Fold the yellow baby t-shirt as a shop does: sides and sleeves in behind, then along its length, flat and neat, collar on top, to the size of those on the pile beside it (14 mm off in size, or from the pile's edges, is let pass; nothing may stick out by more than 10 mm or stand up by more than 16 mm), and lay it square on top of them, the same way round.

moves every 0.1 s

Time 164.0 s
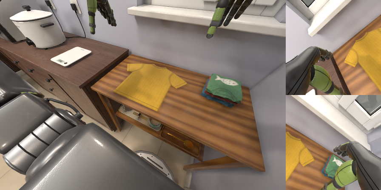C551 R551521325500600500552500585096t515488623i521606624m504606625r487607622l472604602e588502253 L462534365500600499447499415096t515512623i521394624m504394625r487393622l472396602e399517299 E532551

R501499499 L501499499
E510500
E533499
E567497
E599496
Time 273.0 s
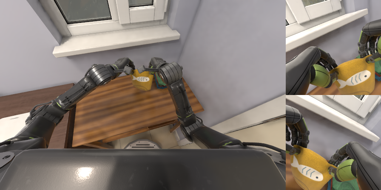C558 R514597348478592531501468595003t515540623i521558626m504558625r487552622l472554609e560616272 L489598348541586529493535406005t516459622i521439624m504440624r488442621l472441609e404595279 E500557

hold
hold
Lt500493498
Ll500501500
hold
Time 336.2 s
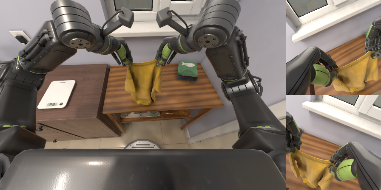C558 R519566327466594500498500600000t516544622i522556625m504556624r487552622l473554609e592572300 L489567327534594500499500400000t516457622i521443624m504444624r488447622l472444609e404558299 E500557

hold
hold
hold
hold
B494500500
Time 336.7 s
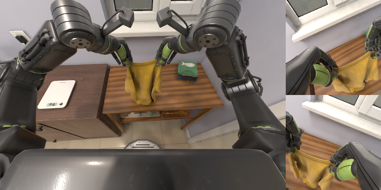C558 R519566327466594499498500600000t516544622i522556625m504556624r487552622l473554609e592572300 L489567327534594500499500400000t516457622i521443624m504444624r488447622l472444609e405558299 E500557

B480500500
B464500500
B455500500
Lm500502500 B453500501
B460500501
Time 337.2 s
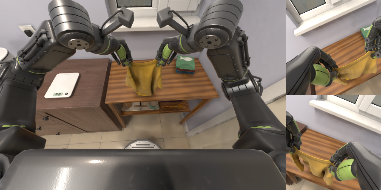C557 R519565327466594500497499600000t516544622i522556625m504556624r487552622l473554609e592572304 L489566326534594500499501400000t516457622i521443624m504444624r488447622l472444609e405557303 E500557

L500502506500500500500 B475500500
Ll500501500
L500503509i500506498
hold
hold
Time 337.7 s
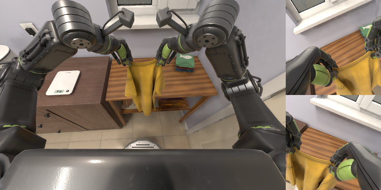C558 R519567328466594499498500600000t516544622i522556625m504556624r487552622l473554609e592572298 L489567327534594500499500400000t516457622i521444624m504444624r488447622l472445609e405558297 E500557

hold
hold
hold
hold
hold
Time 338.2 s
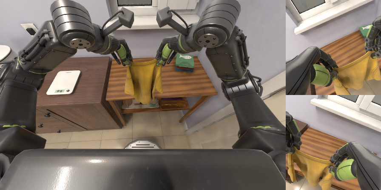C557 R519566328466594500498500600000t516544622i522556625m504556624r487552622l473554609e592572300 L489567327534594500499501400000t516457622i521444624m504444624r488447622l472445609e405558299 E500557

hold
R500504498 L500504498
R500509497e508501495 L500509497
R501511498e513500493 L500512499
R501512500e512500493 L500512500
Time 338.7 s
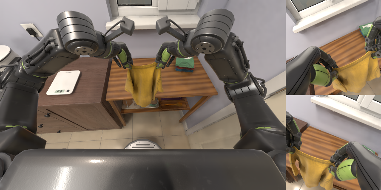C557 R519570327466594500497499600000t516544622i522556625m504556624r487552622l473554609e595572298 L489571327534594500499501400000t516457622i521444624m504444624r488447622l472445609e404560298 E500557

R501513501e512500493 L500513500
R501514500e513498493 L500514500
R500514499e510501493 L500514500
R500515499 L500515499
R500516500 L500516500
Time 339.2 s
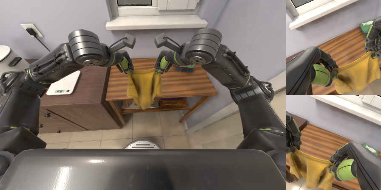C557 R519578328466594499497500600000t516544622i522556625m504556624r487552622l473554609e600573294 L489579327534594500499501400000t516457622i521444624m504444624r488447622l472445609e402565296 E500557

R501517501 L500517501
R501516501 L500516501
R500517500 L500517501
R500518500 L500518501
R501519501 L499519501
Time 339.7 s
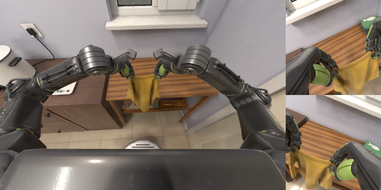C558 R519589329466594499497500600000t516544622i522556625m504556624r487552622l473554609e602579290 L489590328534594500498501400000t516457622i521444624m504444624r488447622l472445609e401571293 E500557

R500520502 L499520502
R500520503 L499520503
R500520504e500514492 L500520504
R500519504e499514492 L500519504
R500517505 L500517505
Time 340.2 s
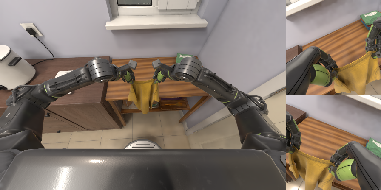C558 R519600331466594499497500600000t516544622i522556625m504556624r487552622l473554609e603586285 L489601331534594500498500400000t516457622i521444624m504444624r488447622l472445609e400577289 E500557

R501515506 L499514507
R501514509 L500513509
R500512513 L500513512
R500511516 L500511516e501500501
R500510518 L499510519
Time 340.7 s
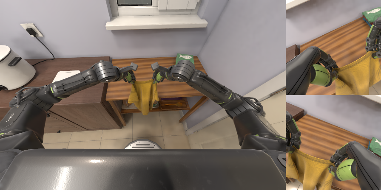C557 R519608339466594499497500600000t516544622i522556625m504556624r487552622l473554609e602588284 L489608338534594500498500400000t516457622i521444624m504444624r488447622l472445609e400579288 E500557

R500509520 L499508521
R500509521 L500508521
R500509521 L500508521
R500508520 L499508520
R501507519 L499507519
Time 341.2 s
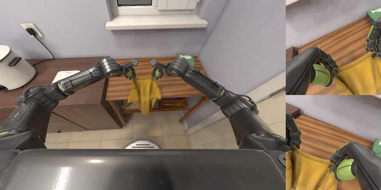C558 R519613350466594499497500600000t516544622i522556625m504556624r487552622l473554609e598589286 L489614350534594500498500400000t516457622i521444624m504444624r488447622l472445609e403580290 E500557

R501506517 L499506518
R500503510 L500503510
R500500503 L500500502
hold
hold
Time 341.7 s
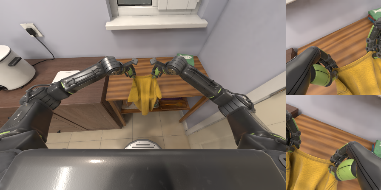C558 R519615354466594499497500600000t516544622i522556625m504556624r487552622l473554609e597590287 L489615354534594500498501400000t516457622i521444624m504444624r488447622l472445609e405581291 E500557

hold
hold
hold
L499499500
hold
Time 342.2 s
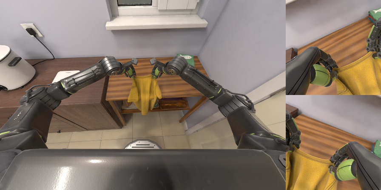C558 R519615354466594499498500600000t516544622i522556625m504556624r487552622l473554609e597590287 L489615354534594500499501400000t516457622i521444624m504444624r488447622l472445609e405581291 E500557

L500499499
hold
hold
hold
hold
hold
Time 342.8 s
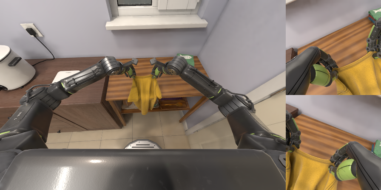C558 R519615354466594499498500600000t516544622i522556625m504556624r487552622l473554609e597590287 L489615354534594500499501400000t516457622i521444624m504444624r488447622l472445609e405581291 E500557

hold
hold
hold
hold
R500504497 L499504497
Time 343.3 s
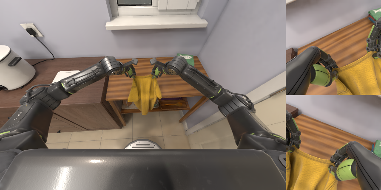C558 R519615354466594499498500600000t516544622i522556625m504556624r487552622l473554609e597590287 L489616354534594500499501400000t516457622i521444624m504444624r488447622l472445609e405581291 E500557

R500509495 L499509495
R500512494 L500512494
R501512495 L500512495
R501513495 L500513496
R501514496 L500514496
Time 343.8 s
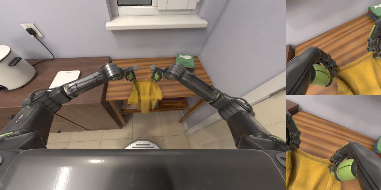C558 R519622352466594499497500600000t516544622i522556625m504556624r487552622l473554609e597593284 L489623352534594500499501400000t516457622i521444624m504444624r488447622l472445609e405584289 E500557

R500515497e501503496 L500515496
R500515497501500499500 L500515497
R500516498 L500516499e501503499
R500518499500500500500 L500518500e502504499
R500519500 L499519501
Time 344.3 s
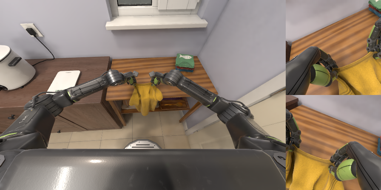C558 R519632352466594500498500600000t516544622i522556625m504556624r487552622l473554609e597595282 L489633351534594500498501400000t516457622i521444624m504444624r488447622l472445609e405587287 E500557

R501519501 L499519501
R500514503 L499513503
R500507505 L500508504
R500503509 L500503509
R500501513 L500501513
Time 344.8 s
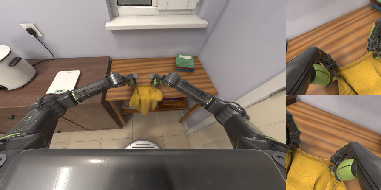C557 R519638355466594499497500600000t516544622i522556625m504556624r487552622l473554609e595598281 L489639355534594500498501400000t516457622i521444624m504444624r488447622l472445609e407590287 E500557

R501500517 L500499518
R501499520 L499499520
R500498521 L499499520
R500498520 L499499519
R500499517 L500498517
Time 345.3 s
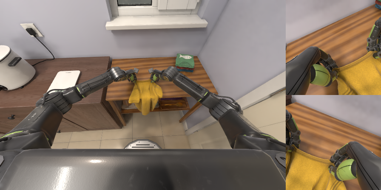C558 R519638366466594499497500600000t516544622i522556625m504556624r487552622l473554609e590596286 L489639366534594500498501400000t516457622i521444624m504444625r488447622l472445609e412588291 E500557

R500499516 L500498516
R500498515 L500499515
R501498514 L500499515
R500498514 L500498514
R500499513 L499498512e508493509
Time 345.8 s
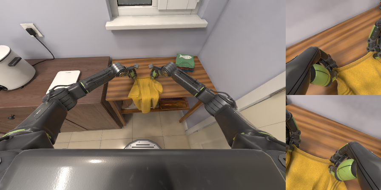C558 R519638375466594499498500600000t516544622i522556625m504556624r487552622l473554609e585594291 L489639375534594500498501400000t516457622i521444624m504444625r488447622l472445609e417587295 E500557

R500498512 L499498511e508494508
R500498510 L500498511
R501499505 L500499506
hold
hold
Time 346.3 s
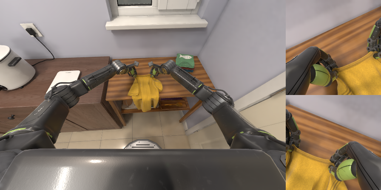C558 R519638379466594500498500600000t516544622i522556625m504556624r487552622l473554609e582592293 L489639378534594500498501400000t516457622i521444624m504444625r488447622l472445609e420585297 E500557

hold
R500499499
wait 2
B506500500
B516500500
Lt500493497 B527500500
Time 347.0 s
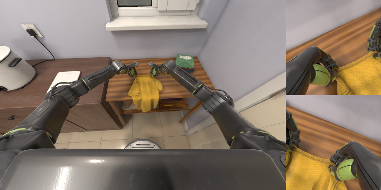C557 R519638380466594500498499600000t516544622i522556625m504555624r487552622l473554609e582592295 L489638379534594501499502400000t516457622i521444624m504444625r488447622l472445609e420585299 E500557

B536500499
B543500499
Lt500493498 B547500500
B548500500
B547500499
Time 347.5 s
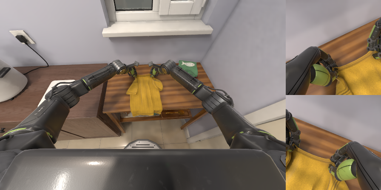C558 R519638379466594500498500600000t516544622i522556625m504556624r487552622l473554609e582592293 L489639378534594500499501400000t516456622i521443625m504444625r488447622l472445609e420585297 E500557

Lm500503499r500501500 B543500499
Li499507498l500501500 B536500500
Lt500493497 B528500500
B517500500
B506500500
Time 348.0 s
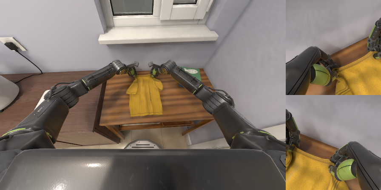C558 R519638378466594499498500600000t516544622i522556625m504556624r487552622l473554609e583592291 L489639377534594500499501400000t516457622i521444625m504444625r488448622l472446609e419585295 E500557

hold
hold
hold
Lr500501500
hold
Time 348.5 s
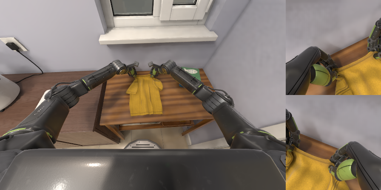C558 R519638379466594500498499600000t516544622i522556625m504556624r487552622l473554609e582592293 L489639379534594500499501400000t516457622i521444625m504444625r488448622l472446609e420585297 E500557

hold
hold
hold
hold
R500501499 L500501499
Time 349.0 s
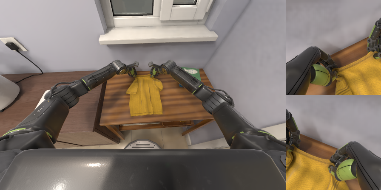C558 R519638379466594500498499600000t516544622i522556625m504556624r487552622l473554609e582592293 L489639378534594501499501400000t516457622i521444625m504444625r488449622l472446609e420585297 E500557

R500503499t500502499i499496498m500501500r500503500l500503500 L500503499t500498499i500503499m500500499r500496500l500497500
R500502499t499487501i499508500m500511501r500514500l499513501 L500503499t499512502i500491501m500490501r499485501l500490500
R500500499t499480502i499514500m500515501r500519500l499515501 Lt499520502i500486501m500485501r500482500l500482500
Rt499480502i500514501r500514500l500515500 Lt499519502i500486501l500486500
Rt500489501r500507500l501508499 Li500493500r500493499l501491500
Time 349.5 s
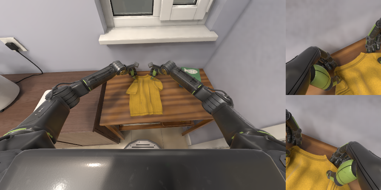C558 R519639379466594500498500600028t515526624i521569625m504569625r487569622l472569610e582593293 L489640378534594500499501400028t515474624i521431626m504431625r487432622l472430610e420586296 E500557

Ri500502500l501505499 Lt500504500
Lt500501500
Rl500501500
R500497499t500498500i500502500m500502500r500503500l500502500 L500497499t500502500i500498500m500498500r500497500l500497500
R500490498 L500490498
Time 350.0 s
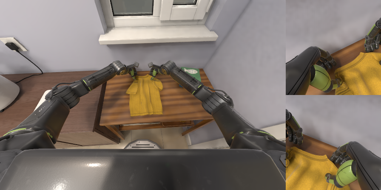C558 R519639378466594500498500600035t515521624i521572625m504572625r487573622l473575609e582593293 L489640378534594500499501400035t515478624i521428626m504428626r487427622l473425610e420585296 E500557

R500483497t500498500i500503500m500503500r500503500l500503500 L500483497t500503500i500497500m500497500r500497500l500497500
R500483495500499499500 L500482495500501501500
R501485494501499498500t500497500i500503500m500503500r500502500l500502500 L499485493501501502500t500503500i500497500m500497500r500498500l500498500
R502485493501498497500 L499485492501502502500
R501484491500498497500t500496500i500503500m500503500r500503500l500503500 L499484491500502503500t500503500i500497500m500497500r500497500l500497499
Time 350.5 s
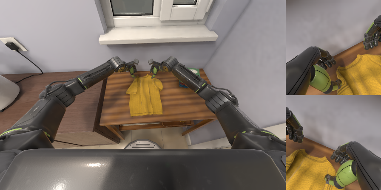C558 R519630376469595500495498600043t515518624i521576625m504576625r487576622l472578609e585590293 L488631375532595501496502400043t515482624i521424626m504424626r487424622l473422610e417583297 E500557

R501485489500497497500 L499485489500502504500
R502488487501497497500t500496500i500504500m500504500r500504500l500505500 L499488487501502504500t500504500i500496500m500496500r500496500l500495500
R503492484501497497500 L500492484501502503500
R503496481500497497500t500495500i500505500m500505500r500505500l500505500 L500495481500502503500t500505500i500496500m500496500r500495500l500496500
R504498479500497496500 L499498478500501503500i500496500m500496500l500497500
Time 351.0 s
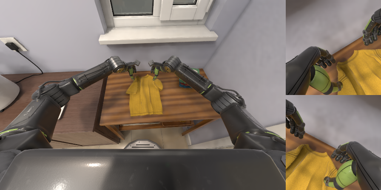C558 R521626368475597500490498599054t515512624i521582625m504582625r487582622l472585609e590589291 L488627367525597501493503400053t514487624i521419626m504419626r487418622l472416609e412581295 E500557

R504498476501497496500t500495500i500505500m500505500r500505500l500504500 L500498476500501503500t501505500i500496500m500496500r500496500l500496500e491498496
R504498473501496497500t500496500i500504500r500504500l501500501 L500498473500501504500t501505500i500496500m500495500r500496500l500496500
R504498472500496497500t501495500i500505500m501505500r500505500l500503500e515498491 L500498471500501504500t500505500i500495500m500495500r500495500l500497500
R504498470500496497500t501495500i500504500m501505500r500505500l501502500 L500499470500501504500t500505500i500495500m500495500r500495500l501499500
R505498470500496496500t500495500i500505500m500505500r500505500l500505498 L501499470500501504500t500505500i500495500m500495500r500495500l500496499
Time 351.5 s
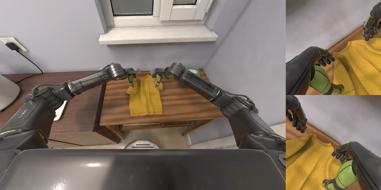C558 R523626355481598500484497599067t515506624i521588625m504588625r487588622l472589609e598590286 L487626354519598501492503400067t515494625i521412626m504412626r487412622l472411609e407581292 E500557

R504499470500496496500t500495500i500505500m500505500r500505500l500505498 L501499470500501504500t500505500i500495500m500495500r501495500l500495498
R504499470500497496500t500495500i500505500m500505500r500505500l499506498 L501499470500501504500t500506500i500494500m500494500r501494500l500494498
R503500471500497497500t500496500i500504500m500504500r500504500 L500501471500501503500r500496500l500495498
R503501472501497497500t500495500i500505500m500505500r500505500l499507497 L500502472500501503500t500505500i500496500m501495500r500495500l500495498
R503505473500498497500l500504498 L500504473500500503500e497502497
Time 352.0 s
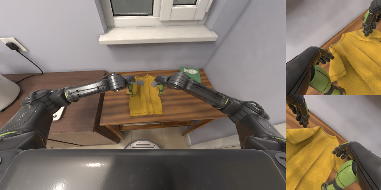C557 R526626337488599500477497597084t515498624i521597626m504596625r487597622l472596607e605590280 L487627337512599502490503401084t515503625i521404626m504403626r488403622l472403606e405584289 E500557

R503508473500498497500t500496500i500504500m500504500r500504500l500504498 L501508473500501503500t500504500i500496500m500496500r500496500l500497498
R503510475500498497500i500502500 L501510476500501503500
R502510478500498498500t500497500i500503500m500503500r500503500l500505498 L501511478t500503500i500497500m500497500r500497500l499497498
R501511482500498498500 L500511482500501502500l499496498
R500511485501498498500e504501494 L500511486501501502500
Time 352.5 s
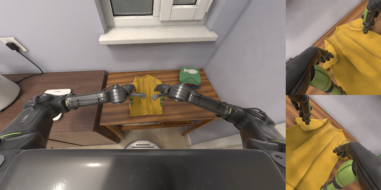C557 R527632326492600500474498596093t515493624i521602625m504601625r487601622l472600604e608593274 L487633326508600502488503401093t515508624i521399626m504399626r488399622l473402606e404587286 E500557

R500511490 L500511490
R500512493 L500512492500500501500
R500512494 L500512495
R500510495 L500511496
R500506497
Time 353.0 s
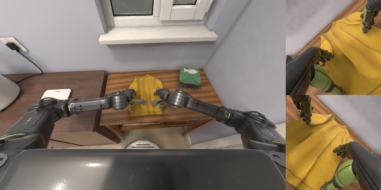C557 R527639323493600501473497596093t515493624i521602626m504601625r487601622l472601604e609594271 L487640322507600502488503401093t515507624i521399626m504399626r488399622l472401605e404591284 E500557

L500501499
hold
hold
R500501500 L500501499
R499503500499500500500 L500504499
R498505499 L499506499499500500500
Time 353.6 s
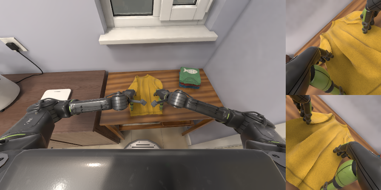C557 R527640323493600500473498596093t515493624i521602625m504601625r487601622l472601604e608595271 L487641323507600502488503401093t515507624i521399626m504399626r488399622l472401605e405591284 E500557

R498505499 L499506500
R499505499 L500505500
R499504499499500500500 L500504499
R499502499 L500502499
hold
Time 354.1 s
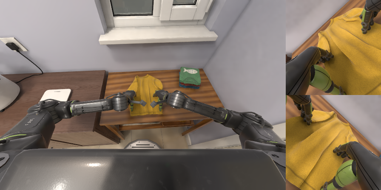C557 R526643323493600499473499596093t515493624i521602626m504601625r487601622l472601604e608596270 L487644323507600501488502401093t515507624i521399626m504399626r488399622l472401605e405592283 E500557

hold
hold
R500500499
L500500499
R500500499
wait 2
R500500499 L500500499
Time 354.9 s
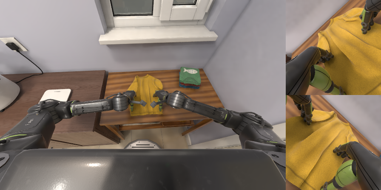C557 R526643323493600499473499596093t515493624i521602626m504601625r487601622l472601604e608596270 L487644323507600501488502401093t515507624i521399626m504399626r488399622l472401605e405592283 E500557

R500501499 L500501500
hold
hold
Lt501499500
R500501500
Rt500499500
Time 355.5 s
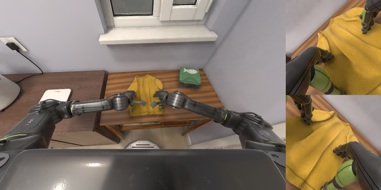C557 R526643323493600499473499596094t515492624i521602626m504601625r487601622l472601604e608596270 L487644323507600501488502401094t515508624i521399626m504399626r488399622l472401605e405592283 E500557

R500501499m500501500 Lm500500499
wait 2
L500500499
L500501499t501498501
hold
Rt500501500
Rm499501501
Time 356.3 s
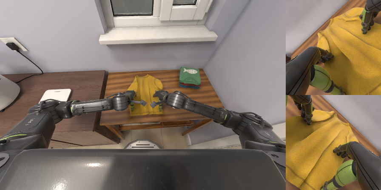C557 R526643323493600499473499596094t515492624i521602626m504601625r487601622l472601604e607596270 L487644323507600501488502401094t515508624i521399626m504399625r488399622l472401605e405593283 E500557

hold
hold
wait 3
Rt501500500m500502500 Lt502498500
hold
hold
